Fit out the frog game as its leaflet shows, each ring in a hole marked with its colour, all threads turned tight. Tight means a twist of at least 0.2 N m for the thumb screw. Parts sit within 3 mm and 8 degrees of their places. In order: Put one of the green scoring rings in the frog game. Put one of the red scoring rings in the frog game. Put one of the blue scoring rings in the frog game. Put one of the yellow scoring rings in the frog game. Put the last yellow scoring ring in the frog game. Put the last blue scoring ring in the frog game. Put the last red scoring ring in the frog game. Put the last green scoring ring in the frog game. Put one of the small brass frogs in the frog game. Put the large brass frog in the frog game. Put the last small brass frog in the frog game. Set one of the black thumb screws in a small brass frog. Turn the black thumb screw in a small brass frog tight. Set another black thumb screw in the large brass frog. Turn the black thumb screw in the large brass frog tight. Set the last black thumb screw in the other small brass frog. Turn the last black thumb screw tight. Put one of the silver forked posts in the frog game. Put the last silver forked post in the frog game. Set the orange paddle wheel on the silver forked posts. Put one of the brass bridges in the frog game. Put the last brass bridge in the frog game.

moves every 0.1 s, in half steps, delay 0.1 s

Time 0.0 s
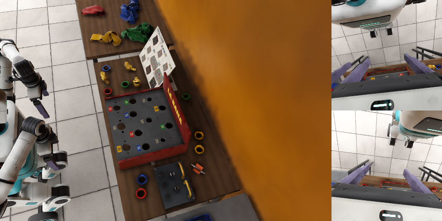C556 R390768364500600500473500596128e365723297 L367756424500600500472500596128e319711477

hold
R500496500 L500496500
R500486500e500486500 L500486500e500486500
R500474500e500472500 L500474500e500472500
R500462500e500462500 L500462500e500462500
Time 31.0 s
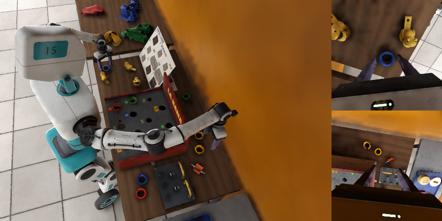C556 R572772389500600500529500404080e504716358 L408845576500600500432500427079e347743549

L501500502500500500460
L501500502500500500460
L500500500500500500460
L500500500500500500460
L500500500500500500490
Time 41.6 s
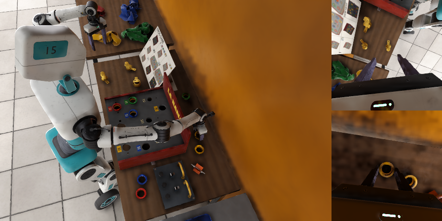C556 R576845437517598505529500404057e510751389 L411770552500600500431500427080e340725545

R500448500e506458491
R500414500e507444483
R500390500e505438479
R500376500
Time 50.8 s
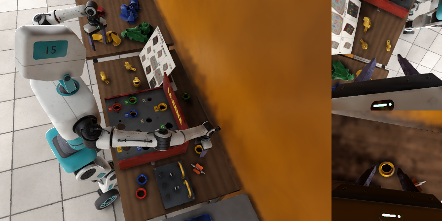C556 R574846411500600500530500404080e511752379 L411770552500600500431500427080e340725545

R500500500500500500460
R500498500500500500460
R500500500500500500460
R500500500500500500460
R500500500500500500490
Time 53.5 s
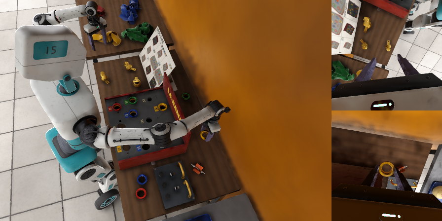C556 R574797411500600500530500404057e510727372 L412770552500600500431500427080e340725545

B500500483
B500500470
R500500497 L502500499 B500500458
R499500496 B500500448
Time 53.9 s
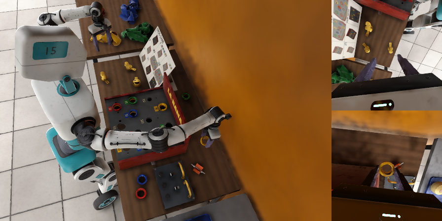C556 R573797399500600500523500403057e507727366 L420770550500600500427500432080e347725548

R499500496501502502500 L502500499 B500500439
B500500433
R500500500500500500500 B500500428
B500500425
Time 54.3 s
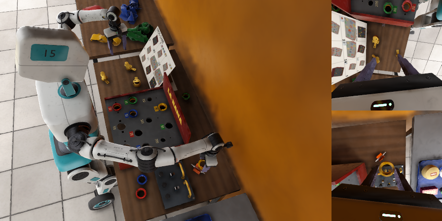C556 R566797363500600500503500400057e496727345 L446770541500600500415500447080e371725553

R499498498 B500500425
B500500427
B500500431
L500500500 B500500436
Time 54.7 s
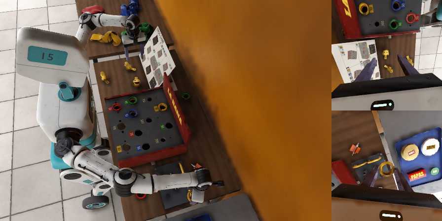C556 R546797319500600500478500402057e471727317 L475770522500600500404500471080e410725552

R501498502 B500500444
B500500454
B500500464
R501500504 L498500501 B500500476
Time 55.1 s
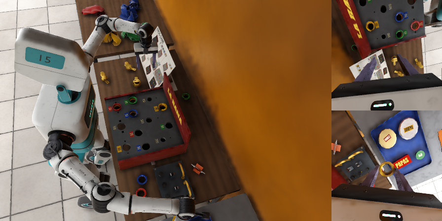C556 R531797298500600500465500406057e458727308 L488770509500600500401500484080e426725548

B500500489
R501498504 L498500504
hold
hold
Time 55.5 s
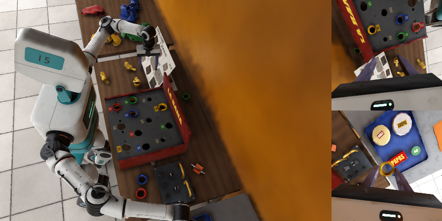C556 R528797295500600500462500408057e453727305 L491770506500600500401500487080e432725547

hold
R488500521
R472500547
R454500573
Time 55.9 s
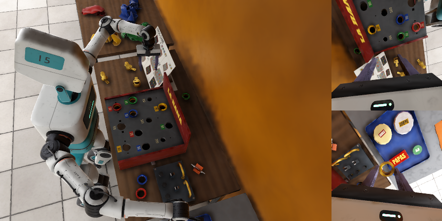C556 R526798298500600500462500407057e452726304 L491770506500600500401500487080e432725547

R440502595
R434504607
R432504611
R433504612e484482494
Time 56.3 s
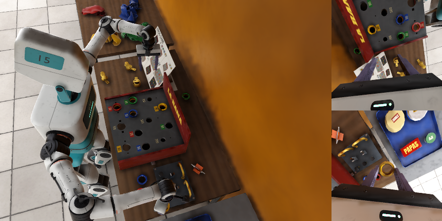C556 R513798319501600499462499408057e443722297 L491770506500600500401500487080e432725547

R433502612e495480504
R432504611e505484511
R432504611e512482516
R433504612501502502500e520480525
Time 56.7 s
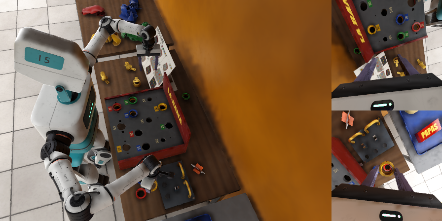C556 R499799343500600499462499408057e441719297 L491770506500600500401500487080e432725547

R433504612e529478533
R433504612e536478543
R433502612e540472555
R433504612e543472563
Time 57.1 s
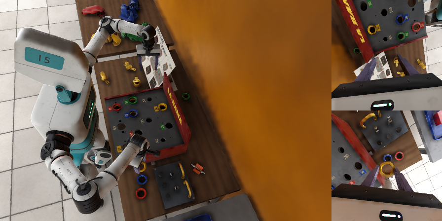C556 R484800368500600499461499408057e447713304 L491770506500600500401500487080e432725547

R433506612e546474575
R435516611e550478590
R437528607e548486598
R449546586e544504589
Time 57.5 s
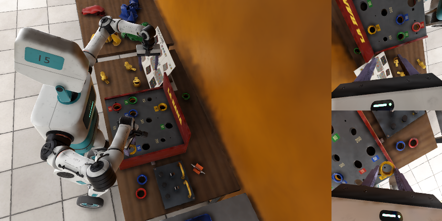C556 R469803392500600499461499408057e457707321 L491770506500600500401500487080e432725547

R464562560e539520571
R482558533e528524546
R497544512e517520520
R500524503
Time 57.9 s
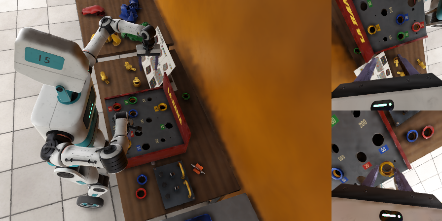C556 R463816403500600499461499408057e466711338 L491770506500600500401500487080e432725547

hold
hold
hold
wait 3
R500508497
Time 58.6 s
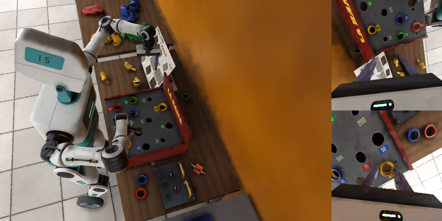C556 R463817403500600500461500408057e467712339 L491770506500600500401500487080e432725547

R499514496
R499514498
R500512500
R500514500
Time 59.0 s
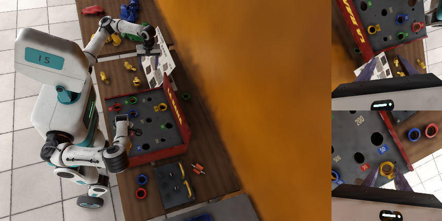C556 R463820403500600500461500408057e467713339 L491770506500600500401500487080e432725547

R500516500
R500510500
hold
hold
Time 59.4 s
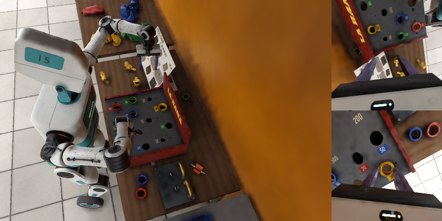C556 R463822403500600500461500408057e468714340 L491770506500600500401500487080e432725547

R500504500
R500510500500500500512
R500508500
hold
hold
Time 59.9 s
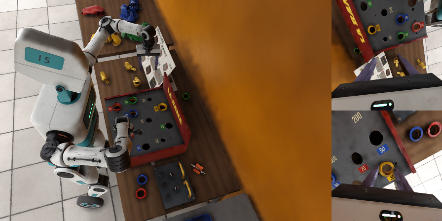C556 R463824403500600500461500408057e469715340 L491770506500600500401500487080e432725547

hold
hold
R500498500
R500478500502502499500
R504458495502502499511
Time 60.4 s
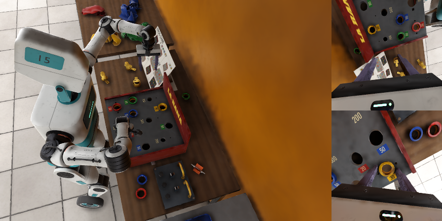C556 R463823403500600500461500408069e468715340 L491770506500600500401500487080e432725547

R514448478500506500500
R525450460498510501500
R539466435498512501500
R551482417500516500500
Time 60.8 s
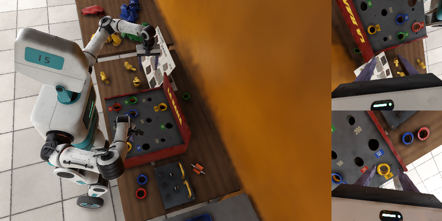C556 R467812396500600500456500410080e464710332 L491770506500600500401500487080e432725547

R556500406500518500500e460508420
R557512405500520500500
R553526415500520500500
R544542427497516500500e485548452
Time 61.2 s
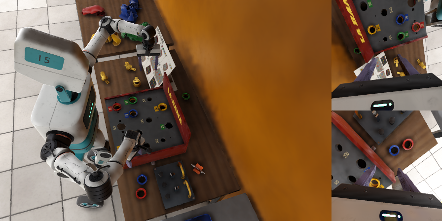C556 R480814374500600501442501419080e453714311 L491770506500600500401500487080e432725547

R535556443497514500500e497558465
R528566457499514498500e501564474
R519578472499512498500e509558489
R510582483499510498500e512558496
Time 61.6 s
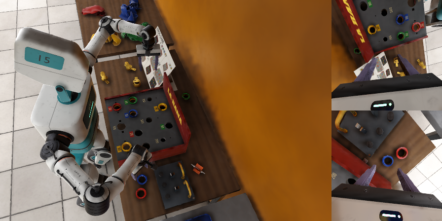C556 R486826364500600501435500424080e453725305 L491770506500600500401500487080e432725547

R504566495499506498500e509552496
R502544499
R500522500
hold
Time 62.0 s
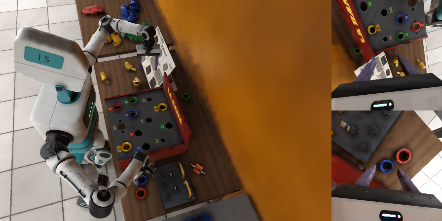C556 R487839363500600500432500427080e455736305 L491770506500600500401500487080e432725547

hold
hold
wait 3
R502516499
R503532500
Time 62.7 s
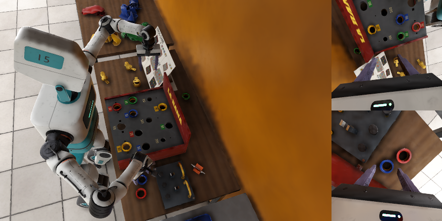C556 R487839363500600500432500427080e455736305 L491770506500600500401500487080e432725547

R500534500
R500526500
R500514500
hold
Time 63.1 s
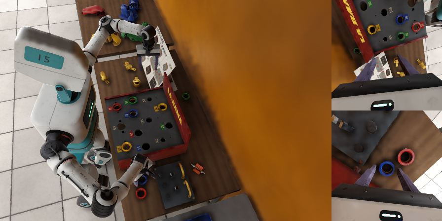C556 R487846363500600500432500427080e457739306 L491770506500600500401500487080e432725547

hold
R500500500500502500460
R500500500500500500460
R500500500501500502460
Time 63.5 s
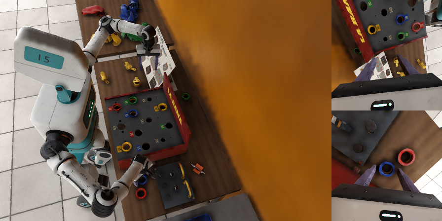C556 R487846363500600500431500427080e457740306 L491770506500600500401500487080e432725547

hold
R500500500500500500460
R500500500499500498460
R500500500500500500490
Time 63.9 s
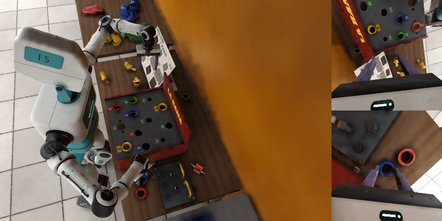C556 R487846363500600500432500427056e457740306 L491770506500600500401500487080e432725547

R500500500500500500490
R500500500500500500490
hold
hold
hold
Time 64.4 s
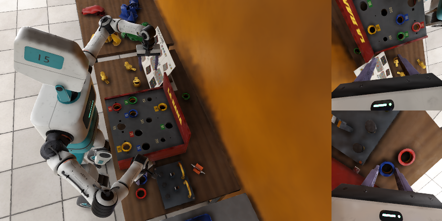C556 R487846363500600500432500427056e457740306 L491770506500600500401500487080e432725547

hold
R500478500
R502452499
R501422502
R501400504e480448490
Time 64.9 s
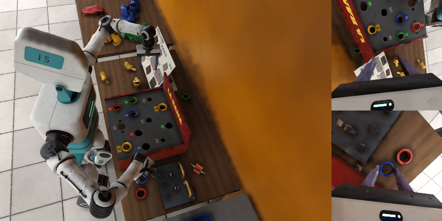C556 R487839363500600500432500427056e456737305 L491770506500600500401500487080e432725547

R500394510
R501398519
R503412532
R504428546
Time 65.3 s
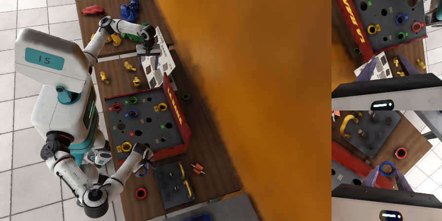C556 R487816366500600500432500427056e452727303 L491770506500600500401500487080e432726547

R506442560
R507456571
R507472589e543476570
R509486602e547482582
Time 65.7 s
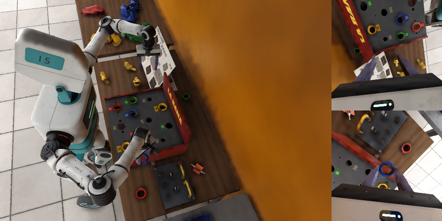C556 R489805380500600500432500427056e457720312 L491770506500600500401500487080e432726547

R509504602e545494586
R508522593
R506540567
R504552539
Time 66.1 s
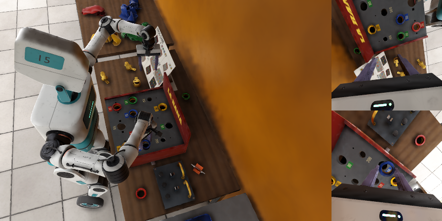C556 R491809402499600499432499427056e469720334 L491770506500600500401500487080e432725547

R502550516
R501538504
R500520500
R499506498
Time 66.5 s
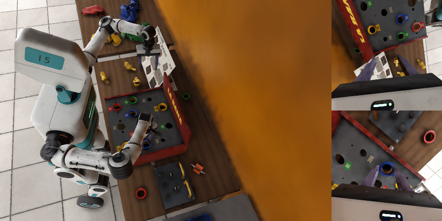C556 R491817405500600500432500427056e471725337 L491770506500600500401500487080e432725547

hold
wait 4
R501506502
R502514503
R501516502
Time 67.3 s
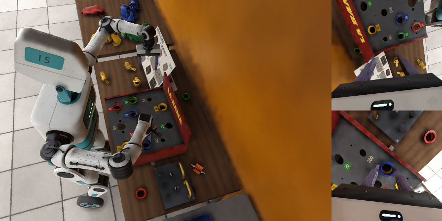C556 R491818405500600500432500427056e471725337 L491770506500600500401500487080e432725547

R501512502
R500514500
R500516500
R500510500
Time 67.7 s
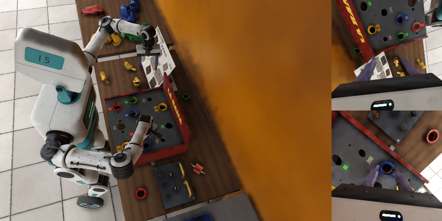C556 R491821405500600500432500427056e472727337 L491770506500600500401500487080e432725547

hold
hold
R502504499
R502510499500500500512
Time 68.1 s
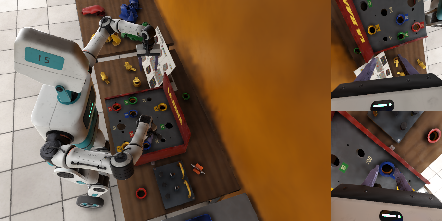C556 R491823405500600500432500427056e472728338 L491770506500600500401500487080e432725547

hold
hold
hold
hold
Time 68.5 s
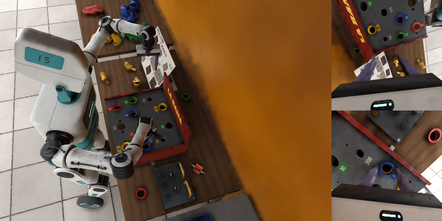C556 R491824405499600500432500427068e472728338 L491770506500600500401500487080e432725547

hold
R498498501
R498480501
R499460496500500500512
R499452474
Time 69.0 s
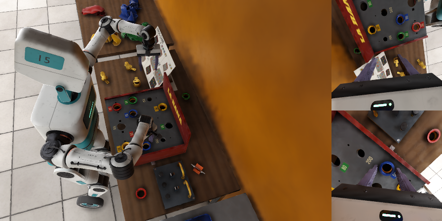C556 R491821405500600500432500427068e472727338 L491770506500600500401500487080e432725547

R495458452
R494476420
R493498397e457492410
R492514383e448502404
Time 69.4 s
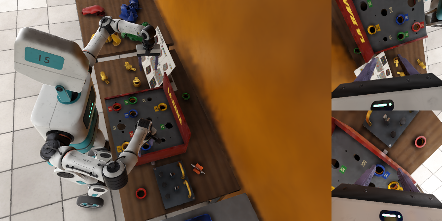C556 R490814391500600500432500427080e467723327 L491770506500600500401500487080e432725547

R491524378e443512408
R491530378
R492534383
R491542388
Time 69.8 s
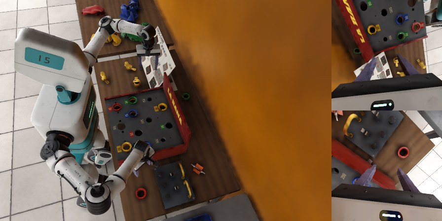C556 R488820362500600501432501427080e450727301 L491770506500600500401500487080e432725547

R493552397
R494562420e459546460
R496568446
R499558471
